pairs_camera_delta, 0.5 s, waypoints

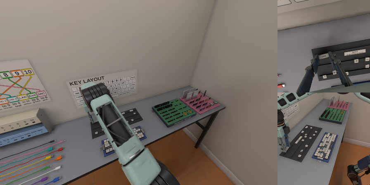R -354 221 869, 1 83 56, 86 -29 42, 39. Camera 716, 0 -83 -56

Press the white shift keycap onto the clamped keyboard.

position x=+114 y=+76 z=-144 rotation rx=+0.0 ry=+3.4 rz=+1.9 grip=-6
